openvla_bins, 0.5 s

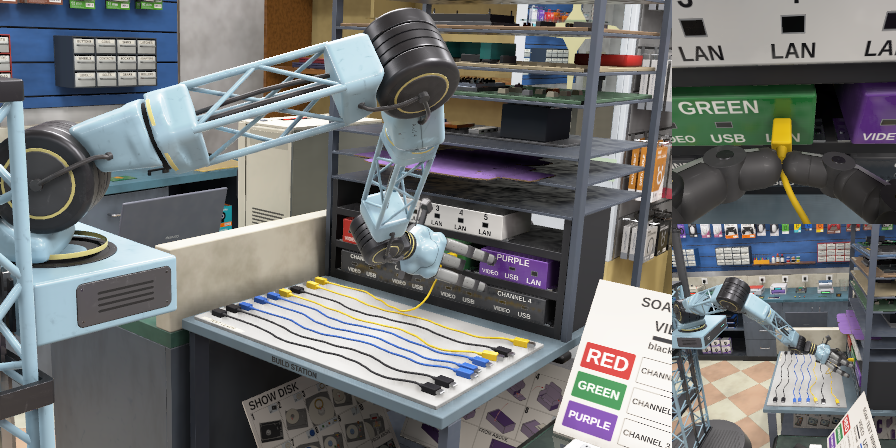R 235 76 1716, 57 19 80, 76 25 -60, 0, tips 0 -14 158, 30 95 176, 0 9 160, -30 95 176. Base. Camera 579, 3 -97 -23

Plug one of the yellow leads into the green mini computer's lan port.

123 129 123 128 128 128 5 128 113 136 128 149 115 128 153 143 128 151 113 128 128 128
